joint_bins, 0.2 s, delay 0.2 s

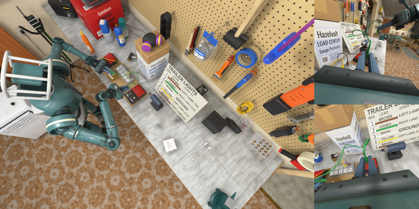R joints 74 38 -63 130 -142 84 63, 487 -65 267, 79 30 -53, 34 -94 -3, 11. L joints -4 74 -23 136 -121 -5 -4, 399 147 195, 64 -77 -1, -77 -64 -8, 11. Torso joints 509. Base. Camera 528 -578 1274, 11 30 -95, 94 -34 0

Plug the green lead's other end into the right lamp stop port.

126 129 127 129 126 127 129 1 130 89 143 132 92 188 150 1 127 128 128 128
